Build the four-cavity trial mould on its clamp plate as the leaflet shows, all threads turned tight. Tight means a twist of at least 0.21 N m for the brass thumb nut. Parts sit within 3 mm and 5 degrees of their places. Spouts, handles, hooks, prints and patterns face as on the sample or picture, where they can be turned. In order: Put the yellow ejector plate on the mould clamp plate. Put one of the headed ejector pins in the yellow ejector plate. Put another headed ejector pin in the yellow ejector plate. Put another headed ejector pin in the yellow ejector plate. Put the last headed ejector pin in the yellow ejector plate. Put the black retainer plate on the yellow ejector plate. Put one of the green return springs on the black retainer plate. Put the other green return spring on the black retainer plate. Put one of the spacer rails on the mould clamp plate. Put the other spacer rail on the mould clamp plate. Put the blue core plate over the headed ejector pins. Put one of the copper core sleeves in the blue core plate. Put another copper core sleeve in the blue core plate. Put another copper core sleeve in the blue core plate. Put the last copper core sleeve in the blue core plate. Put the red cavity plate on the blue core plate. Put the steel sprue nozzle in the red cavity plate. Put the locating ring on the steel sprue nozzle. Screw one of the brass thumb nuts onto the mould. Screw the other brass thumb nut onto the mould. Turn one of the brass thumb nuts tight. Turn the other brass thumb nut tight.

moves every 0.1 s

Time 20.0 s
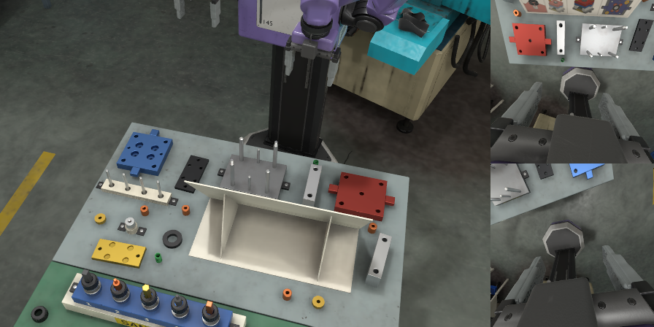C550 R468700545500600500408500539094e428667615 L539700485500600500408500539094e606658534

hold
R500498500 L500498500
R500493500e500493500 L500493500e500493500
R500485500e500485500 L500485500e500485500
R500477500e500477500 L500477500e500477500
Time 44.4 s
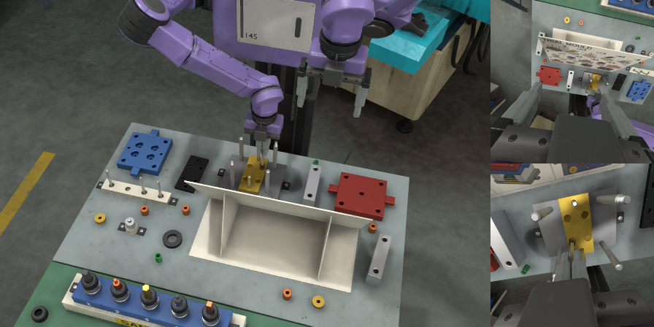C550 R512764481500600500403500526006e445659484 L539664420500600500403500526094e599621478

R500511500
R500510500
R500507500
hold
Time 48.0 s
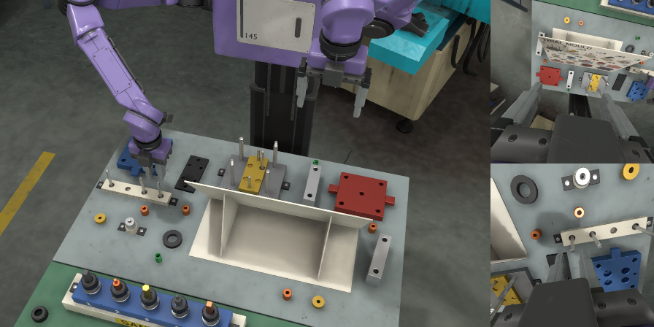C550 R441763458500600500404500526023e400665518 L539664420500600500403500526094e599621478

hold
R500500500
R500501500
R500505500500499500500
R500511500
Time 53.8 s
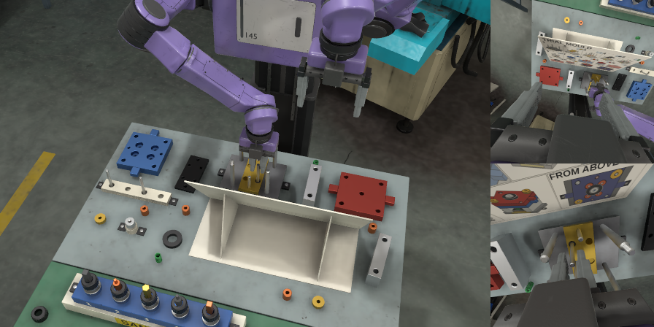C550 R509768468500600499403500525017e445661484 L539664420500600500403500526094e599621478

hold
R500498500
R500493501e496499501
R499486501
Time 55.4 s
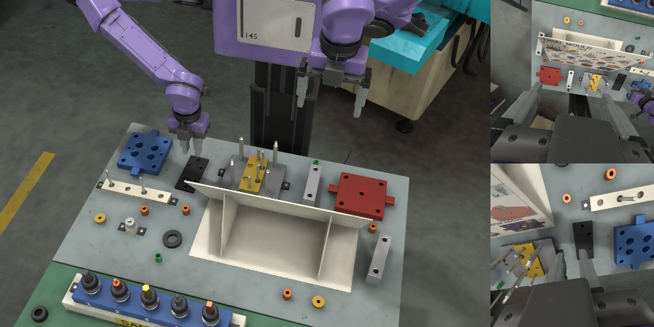C550 R462750468501600500403501525023e405654515 L539664420500600500403500526094e599621478

R421505499e467519552
R421505499e472520550
R422507500e477522547
R422508500e482522543
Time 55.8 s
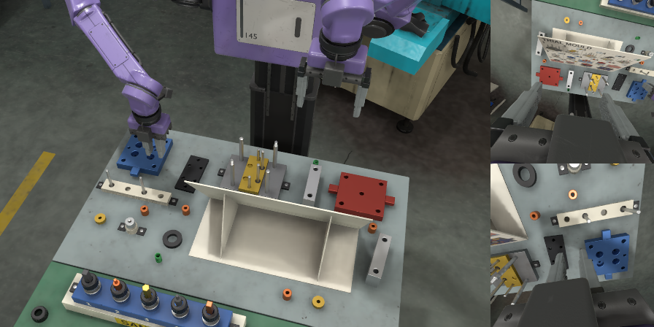C550 R438751468501600500403501526023e396660531 L539664420500600500403500526094e599621478

R422511500e486521537
R423514500e490520530
R431520500
R442526500
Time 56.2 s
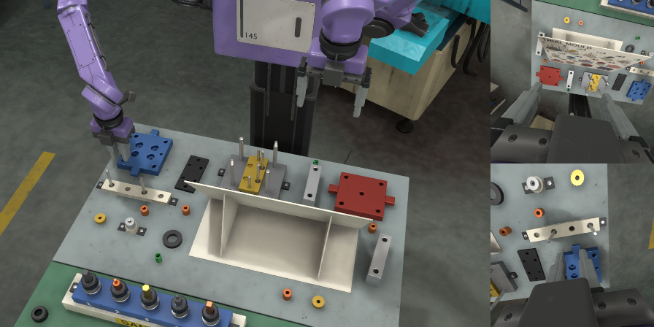C550 R415754468501600500403501526023e392667542 L539664420500600500403500526094e599621478

R461527501
R477523500
R490515500
R496508500
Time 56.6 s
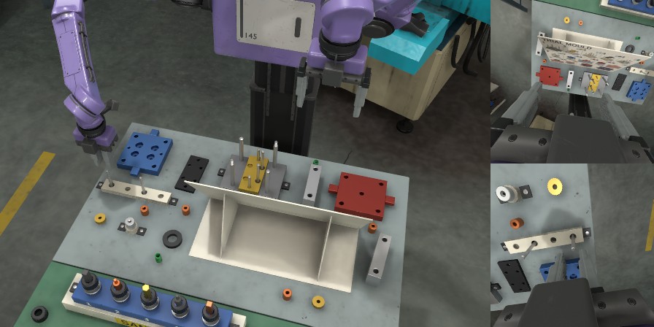C550 R405762468501600500403501526023e392669542 L539664420500600500403500526094e599621478

hold
hold
hold
R500505500
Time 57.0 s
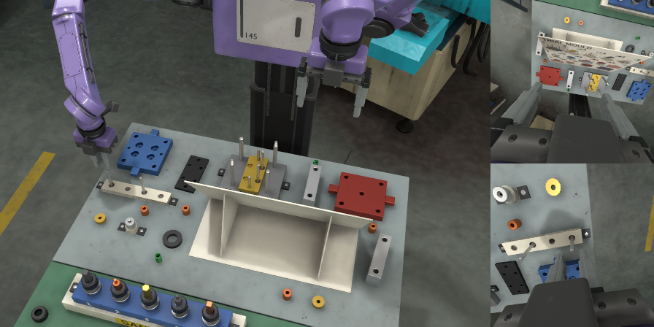C550 R405763468500600500403500526023e392669542 L539664420500600500403500526094e599621478

R500511500500501500500
R500521500
R500527501
R500526501
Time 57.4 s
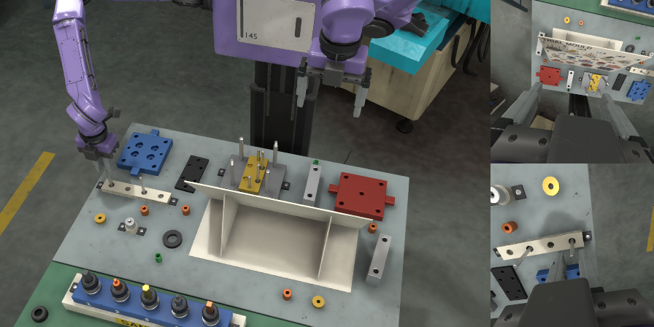C550 R405769468500600500404500526023e392670539 L539664420500600500403500526094e599621478

R500521501
R500512500
hold
hold
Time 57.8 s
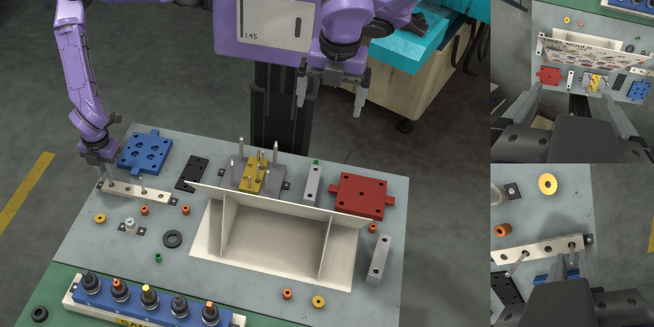C550 R404773468500600500404500526023e392671536 L539664420500600500403500526094e599621478

hold
R500500500500500500477
hold
hold
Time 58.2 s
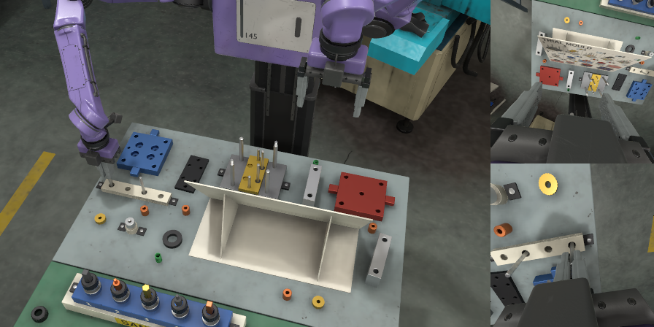C550 R405773468500600500404500526007e392671536 L539664420500600500403500526094e599621478

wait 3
R500495500
R501488500e498500508
R503475500
R508464501
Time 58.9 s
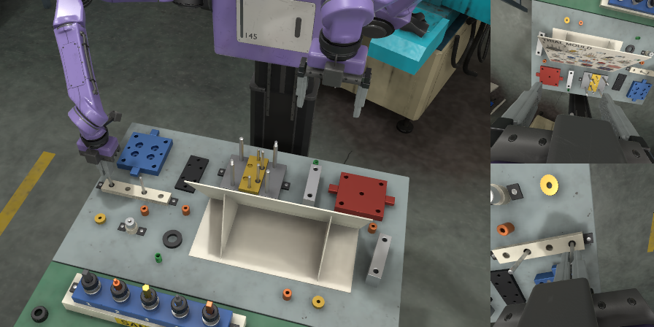C550 R405770468500600500404500526006e392671538 L539664420500600500403500526094e599621478

R521458504
R538459507
R554468509
R565477510e503487492
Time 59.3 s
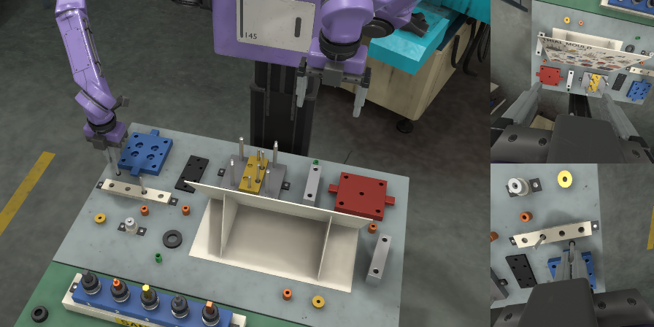C550 R414758470500600500404500526006e392667542 L539664420500600500403500526094e599621478

R571485511e506485482
R574490512e508485474
R574494512e512482466
R575496512e517480459
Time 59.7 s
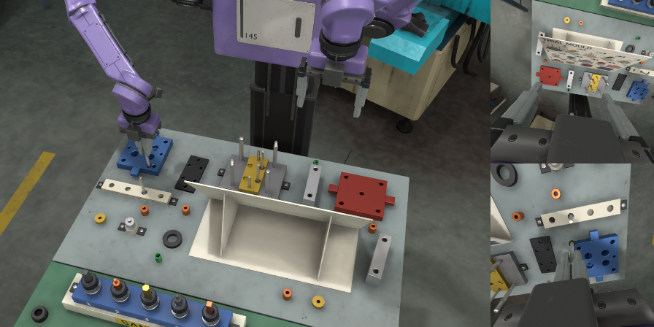C550 R436754473499600500404499526006e394662535 L539664420500600500403500526094e599621478

R575498513e522480453
R576498513e528481449
R576499513e533483446
R576500512e539485444
